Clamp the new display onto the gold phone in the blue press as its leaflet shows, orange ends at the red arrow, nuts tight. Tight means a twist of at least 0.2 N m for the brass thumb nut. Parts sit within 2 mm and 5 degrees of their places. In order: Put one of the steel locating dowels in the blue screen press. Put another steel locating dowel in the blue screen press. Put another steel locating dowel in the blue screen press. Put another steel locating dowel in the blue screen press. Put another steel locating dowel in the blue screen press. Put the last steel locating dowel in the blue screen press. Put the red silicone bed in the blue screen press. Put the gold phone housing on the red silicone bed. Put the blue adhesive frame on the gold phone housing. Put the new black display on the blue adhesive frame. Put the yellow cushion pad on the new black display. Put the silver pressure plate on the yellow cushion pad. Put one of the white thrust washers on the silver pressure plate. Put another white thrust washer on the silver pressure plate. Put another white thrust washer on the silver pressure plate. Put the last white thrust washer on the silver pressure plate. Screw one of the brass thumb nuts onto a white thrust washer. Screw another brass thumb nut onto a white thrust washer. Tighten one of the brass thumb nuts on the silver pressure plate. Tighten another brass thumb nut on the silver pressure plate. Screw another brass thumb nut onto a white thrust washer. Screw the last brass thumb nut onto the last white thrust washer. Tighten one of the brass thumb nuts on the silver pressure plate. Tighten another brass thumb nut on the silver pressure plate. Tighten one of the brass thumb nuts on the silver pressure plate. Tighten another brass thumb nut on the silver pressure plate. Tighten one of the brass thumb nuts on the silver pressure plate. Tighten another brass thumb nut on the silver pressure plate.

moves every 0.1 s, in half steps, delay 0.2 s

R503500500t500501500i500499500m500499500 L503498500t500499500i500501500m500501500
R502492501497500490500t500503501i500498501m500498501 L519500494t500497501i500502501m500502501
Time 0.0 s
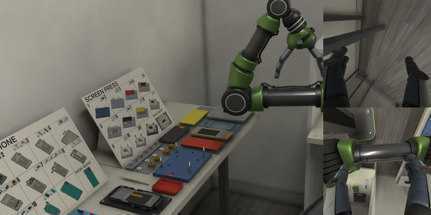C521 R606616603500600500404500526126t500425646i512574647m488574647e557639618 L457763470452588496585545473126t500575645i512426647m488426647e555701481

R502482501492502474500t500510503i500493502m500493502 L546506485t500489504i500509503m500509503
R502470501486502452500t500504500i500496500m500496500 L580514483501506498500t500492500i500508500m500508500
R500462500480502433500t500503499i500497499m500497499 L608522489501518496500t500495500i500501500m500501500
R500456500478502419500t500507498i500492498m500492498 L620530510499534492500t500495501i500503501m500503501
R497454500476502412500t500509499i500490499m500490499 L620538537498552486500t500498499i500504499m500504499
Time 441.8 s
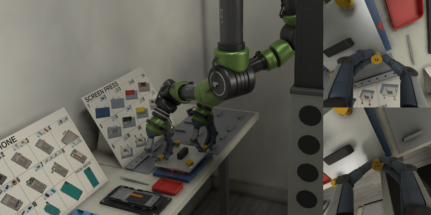C521 R526685621501600500578500563022t500479645i512517647m488519647e617596649 L486685608500600500414500450022t500520646i512483646m488480646e542599547

Rt500497500i500504500 Lt500503500i500495501
hold
R500496500i500499500m500499500 L501496498i500499500
R498476503t500501500m500500501 L504476495t500499500
R492458511499498502500t500504500i500496500m500496500 L510458487t500496500i500504500m500503500
R471456536502490501500t500505500i500495500m500496500 L533456462500498500500t500495500m500504500
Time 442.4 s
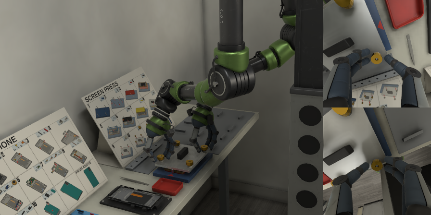C521 R526685621501600500578500563033t500473645i512524647m488524647e617596649 L486685608500600500414500450033t500526645i512476647m488476646e542599547

R446470562502480501500t500501500i500499500m500498500 L560470437t500499500i500501500m500501500
R416484569502474501500t500501500 L590486430500496500500t500495498i500504499m500504499
R400496560500470500500t500496500i500505500m500504500 L604498441t500504500i500496500m500496500
R398508539500472500500t500497500i500504500 L602510461500496500500
R412520524500478500500 L586520479m500496501
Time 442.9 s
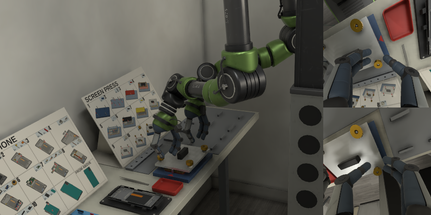C521 R518678630500600500572500569027t500477645i512521647m488521647e613597645 L494678599500600500414500449025t500521645i512479646m488479646e548598535

R442528511 L556528492
R474530505502494501500 L531532498
R494524501 L513526500
R504516498 L507518500
R504508498
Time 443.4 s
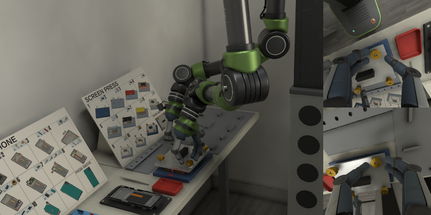C521 R501682635500600500561500579033t500474645i512525647m488524647e594599644 L510682594499600500415499447033t500526645i512475646m488475647e547596526

R501504498500500500500
L500502500
hold
hold
hold
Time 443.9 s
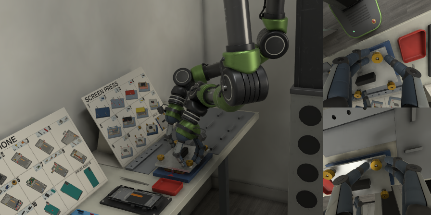C521 R501685635500600500561500579033t500474645i512525647m488525647e593599644 L511685594500600500415500447033t500526645i512475646m488475647e547596527

hold
R501498498t500505500i500495500m500494500 Lt500495500i500505500m500505500
R498498496 L501500498
Rt500505500i500494500m500494500 L500500497t500495500i500505500m500505500
Rt500505500i500494500m500494500 Lt500495500i500505500m500505500
Rt500505500i500494500m500494500 Lt500495500i500505500m500505500
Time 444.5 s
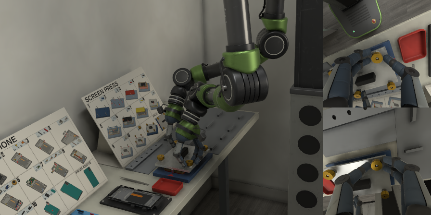C521 R501685635500600500561500579024t500479645i512520647m488519647e592599644 L511685594500600500415500447024t500521645i512480647m488480647e547596527

R503500500500502500500t500499500i500494500m500494500 L503498500500502500500t500495500i500505500m500505500
R503500500500516500500t500501499i500499499m500498499 L503498500500514500500t500499500i500501500m500501500
R503500500500530500500t500510496i500493497m500492496 L503500500500530500500t500491496i500507497m500507497
R501498498499542502500t500520492i500488495m500486494 L501500498500542500500t500482491i500513494m500513494
R501498498499544502500t500522491i500486495m500484494 L502498501500546500500t500476488i500517492m500518492
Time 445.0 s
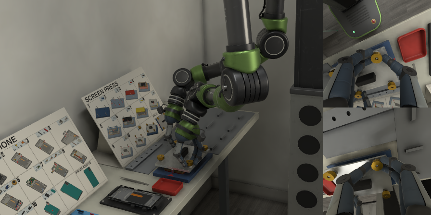C521 R501685635500600500567500574018t500480645i512515646m488515647e593599644 L510685594500600500412500453018t500518646i512483647m488483647e547596525

R501498498500542500500t500518493i500488496m500486495 L502498501500542500500t500478489i500515494
R504498498500538500500t500519492i500486495m500484494 L503498500500538500500
R504498498500534500500t500521491i500485494m500481492 L504498498502534501500t500479490i500517493
R505498496500528500500t500522490m500480491 L504498498502528501500m500515494
R505498496500518500500
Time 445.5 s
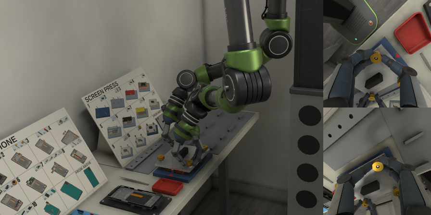C521 R501685635500600500586500552015t500483645i512513646m488516647e597599644 L510685594500600500402500482015t500516644i512483646m488485646e548595521

L504498495500510500500
hold
hold
hold
R504498498500510500500 L504498495500504500500
